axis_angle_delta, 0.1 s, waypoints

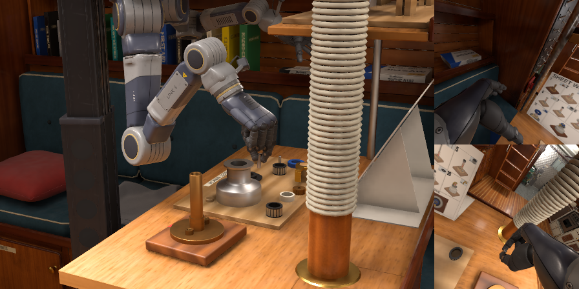R 365 -406 1049, 3 7 -100, 87 -49 0, 0, tips 16 38 124, 16 56 125, 7 45 63, -10 43 56, -22 42 51. L 525 250 1154, 41 -58 -71, -82 -57 0, 96, tips 15 12 123, 21 -106 124, 4 -106 125, -13 -107 122, -28 -104 102. Base. Camera 376 -1602 1440, -8 95 -29, 100 8 -1

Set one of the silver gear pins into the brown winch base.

right position: -8.6 -6.5 1.6; rotation: 0.77 -0.57 0.28 1.2; thumb: 0.1 1.1 -0.3; index: 0.2 -1.0 -0.4; middle: 0.0 0.0 0.1; ring: 0.1 -0.1 0.1; little: 0.1 0.0 0.0
left position: 0.0 0.1 0.0; rotation: 0.46 -0.82 0.33 0.5
base: 0.0 0.0 0.0
